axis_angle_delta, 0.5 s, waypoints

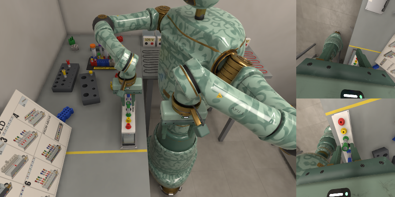R 383 43 194, -1 1 -100, 89 -45 -1, 28. L 362 332 328, -1 0 -100, 90 -43 -1, 68. Base. Camera 619 560 805, -38 -59 -72, -87 50 5

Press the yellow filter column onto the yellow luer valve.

right position: 2.7 -7.6 3.3
left position: 0.0 0.0 0.0
base: 0.0 0.0 0.0
